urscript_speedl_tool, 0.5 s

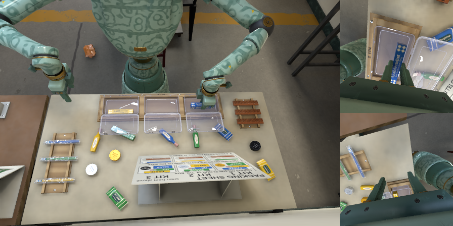R -372 751 460, 0 100 -1, -6 1 100, 60. L 204 830 465, 0 100 0, 5 0 -100, 20. Base. Camera 883, 5 89 45, 100 -6 0

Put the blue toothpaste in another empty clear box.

speedl(in_tool([0.000, 0.000, 0.000, 0.00, 0.00, 0.00]), a=5) # right
rq_move(116) # right
speedl(in_tool([0.000, 0.002, 0.042, 0.01, 0.00, 0.00]), a=5) # left
rq_move(174) # left
set_base([0.000, 0.000, 0.000])
